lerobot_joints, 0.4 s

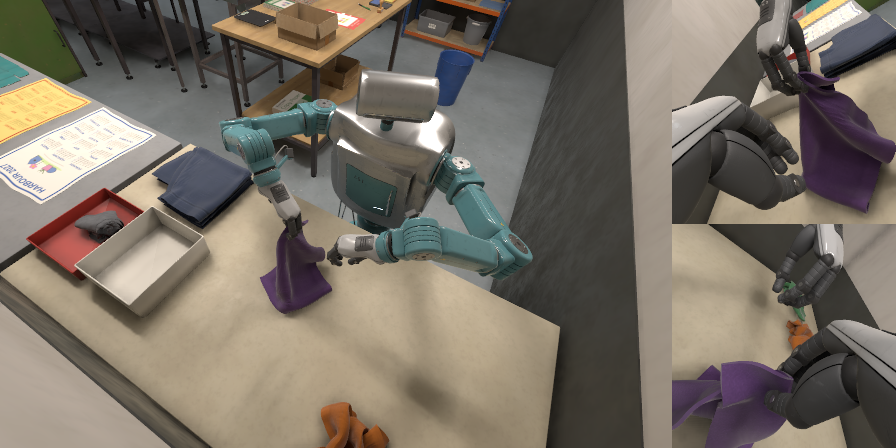R joints 109 29 -63 92 96 -78 -3, 554 -43 1030, 3 6 -100, 38 92 7, 3, tips 18 41 122, 21 58 124, 4 59 124. L joints 111 44 -66 92 112 -74 -9, 553 126 1040, -6 -19 -98, -45 88 -14, 12, tips 15 -33 124, 21 -60 125, 4 -60 125. Torso joints 157. Base. Camera 923 282 1684, -55 -29 -79, -54 84 7
{"right_j1.pos": 109.4, "right_j2.pos": 29.2, "right_j3.pos": -62.8, "right_j4.pos": 92.3, "right_j5.pos": 96.1, "right_j6.pos": -77.6, "right_j7.pos": -2.6, "right_grip.pos": 3, "right_thumb_x.pos": 17.8, "right_thumb_y.pos": 40.7, "right_thumb_z.pos": 122.2, "right_index_x.pos": 20.7, "right_index_y.pos": 57.9, "right_index_z.pos": 124.3, "right_middle_x.pos": 4.1, "right_middle_y.pos": 59.0, "right_middle_z.pos": 124.4, "left_j1.pos": 111.2, "left_j2.pos": 44.2, "left_j3.pos": -66.4, "left_j4.pos": 92.2, "left_j5.pos": 111.5, "left_j6.pos": -74.0, "left_j7.pos": -8.7, "left_grip.pos": 12, "left_thumb_x.pos": 14.6, "left_thumb_y.pos": -33.2, "left_thumb_z.pos": 124.0, "left_index_x.pos": 21.0, "left_index_y.pos": -60.4, "left_index_z.pos": 125.4, "left_middle_x.pos": 4.2, "left_middle_y.pos": -60.0, "left_middle_z.pos": 124.8, "t1.pos": 156.8, "forward.pos": 0.0, "left.pos": 0.0, "turn_left.pos": 0.0}

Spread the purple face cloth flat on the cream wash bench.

{"right_j1.pos": 112.0, "right_j2.pos": 30.3, "right_j3.pos": -63.0, "right_j4.pos": 94.5, "right_j5.pos": 91.8, "right_j6.pos": -76.9, "right_j7.pos": 7.7, "right_grip.pos": 0, "right_thumb_x.pos": 17.5, "right_thumb_y.pos": 52.8, "right_thumb_z.pos": 117.3, "right_index_x.pos": 20.0, "right_index_y.pos": 48.7, "right_index_z.pos": 121.2, "right_middle_x.pos": 4.1, "right_middle_y.pos": 54.9, "right_middle_z.pos": 122.1, "left_j1.pos": 109.4, "left_j2.pos": 45.9, "left_j3.pos": -66.8, "left_j4.pos": 91.3, "left_j5.pos": 112.4, "left_j6.pos": -72.8, "left_j7.pos": -3.4, "left_grip.pos": 30, "left_thumb_x.pos": 15.2, "left_thumb_y.pos": -25.3, "left_thumb_z.pos": 124.3, "left_index_x.pos": 20.9, "left_index_y.pos": -68.3, "left_index_z.pos": 125.4, "left_middle_x.pos": 4.1, "left_middle_y.pos": -68.6, "left_middle_z.pos": 125.2, "t1.pos": 157.0, "forward.pos": 0.0, "left.pos": 0.1, "turn_left.pos": 0.0}
